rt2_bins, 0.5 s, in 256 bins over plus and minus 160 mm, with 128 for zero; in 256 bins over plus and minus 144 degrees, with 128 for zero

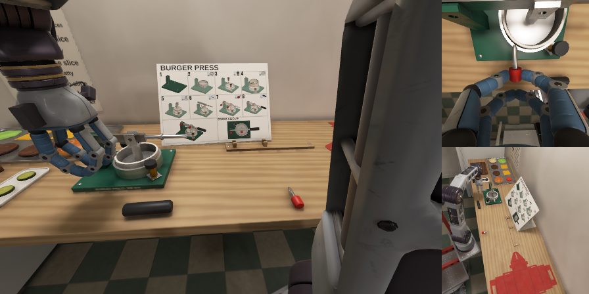R 654 315 102, 2 -2 -100, -29 -96 1, 14, tips 18 -15 146, 18 16 146, -18 6 142, -18 -5 142. Base. Head -21 31. Camera 332 158 291, 80 -31 -51, -36 -93 0

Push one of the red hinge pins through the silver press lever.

0 159 171 133 128 128 128 254 128 128 128 128 128 128 128 128 128 128 128 128 128 128 128 128 128
